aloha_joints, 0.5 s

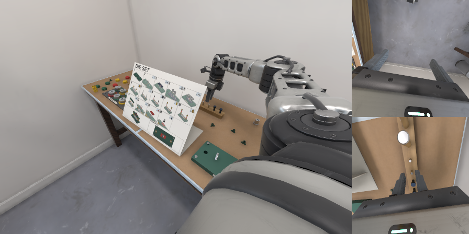R joints 74 77 -81 52 -84 77 -33, 406 -645 868, 11 2 -99, 12 -99 -1, 26. L joints 134 35 -113 86 124 -97 46, 449 187 1144, 0 0 -100, 0 100 0, 110. Torso joints 383. Base. Head -46 40. Camera 99 -61 1266, 53 -55 -64, -72 -70 0
[2.336, 0.617, -1.975, 1.505, 2.167, -1.691, 0.799, 1.00, 1.286, 1.340, -1.422, 0.899, -1.473, 1.339, -0.580, 0.23, 0.383, 0.000, 0.000, 0.000, -0.800, 0.700]

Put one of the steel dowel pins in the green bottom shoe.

[2.335, 0.617, -1.975, 1.504, 2.168, -1.691, 0.798, 1.00, 1.291, 1.188, -1.415, 0.680, -1.489, 1.324, -0.572, 0.23, 0.383, 0.000, 0.000, 0.000, -0.799, 0.700]
